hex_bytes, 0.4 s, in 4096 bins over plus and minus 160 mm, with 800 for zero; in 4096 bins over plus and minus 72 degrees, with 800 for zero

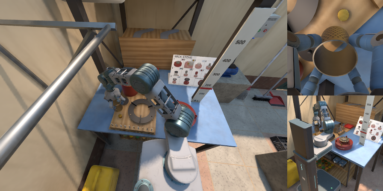R -219 656 433, 0 100 0, -99 0 14, 74, tips 0 -45 157, 46 0 157, 0 47 157, -47 0 157. Base. Head 7 53. Camera 794, 0 79 61, 100 0 0

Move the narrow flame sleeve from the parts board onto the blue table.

84AB618E1800800800A1D8008008008008008008007F07F9800800800800800800800800
